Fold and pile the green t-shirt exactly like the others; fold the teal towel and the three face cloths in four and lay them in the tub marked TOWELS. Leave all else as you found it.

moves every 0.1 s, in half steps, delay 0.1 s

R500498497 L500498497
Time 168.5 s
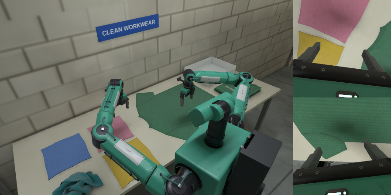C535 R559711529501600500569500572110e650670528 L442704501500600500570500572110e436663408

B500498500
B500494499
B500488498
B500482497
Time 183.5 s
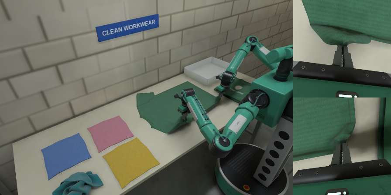C535 R640742583493599511583500556004e704646633 L550727506496600506583500556004e582699417

R491486517489500493500 L475470540494500495500
R491488517488500494500 L475472540492500496500
R492488519487500493500 L473476541492500496500
R490490520488500491500 L475480542492500496500
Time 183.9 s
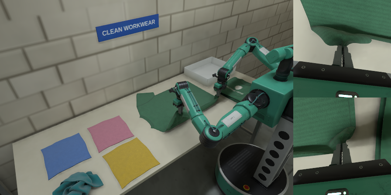C535 R638740587498600502583500556004e707650637 L544721515500600500583500556004e572692428

R489492519488500491500e500518510 L475482542493500498500
R489492519488500491500 L473486541495500496500
R491494517489500493500 L473490541494500495500
R491496517489500493500 L472494542492500496500
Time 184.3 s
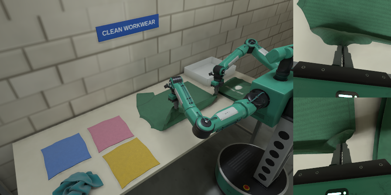C535 R635738591505600492583500556004e708654640 L538718524504600495583500556004e564687439

R491496517488500494500 L475498540493500498500
R496498511492500496500 L487498525496500498500
R501498504
hold
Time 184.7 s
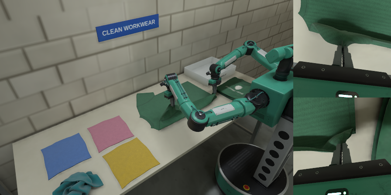C535 R633738594509599486583501556004e708659642 L534718532506599490583500555004e559684450

hold
hold
hold
hold
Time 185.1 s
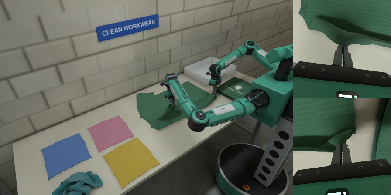C535 R633738594509599486583501556004e708659642 L534718531506599491583500555004e559684450

R500500500
hold
hold
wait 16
R499498508495500496500 L491502517496500498500e491488525
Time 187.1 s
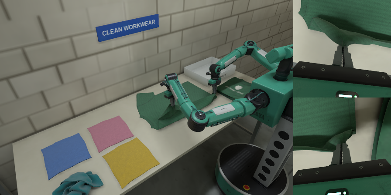C535 R633738594509599486583501556003e708659642 L534718531506599491583500556004e559684450

R494500515489500493500 L479506534494500495500e482478549
R490504520488500491500 L472508545492500496500e479478562
R489506519488500491500 L473514544493500498500e481488560
R491506517488500491500 L475516540493500498500
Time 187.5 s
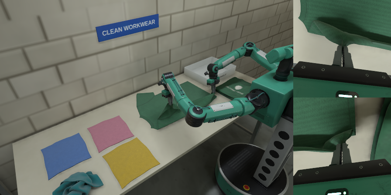C535 R631738597513597480583500555003e707663643 L530719537509599487583500556004e556680458

R491506517488500491500 L475520540494500495500
R491508517489500493500 L475522540494500495500
R491510517488500494500 L475526540493500498500
R492512516488500491500 L477528538493500498500
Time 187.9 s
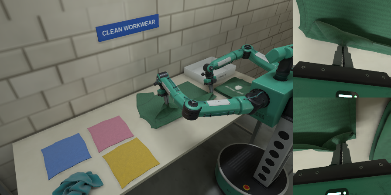C535 R629740601519594471583500555003e705669643 L524724546513597481583499556004e553679471

R492512516488500491500 L478532537492500496500
R491514515488498491500 L477534536494500495500
R492516516489500493500 L477536536495500496500
R492516516489500493500 L477538536493500498500e499504574
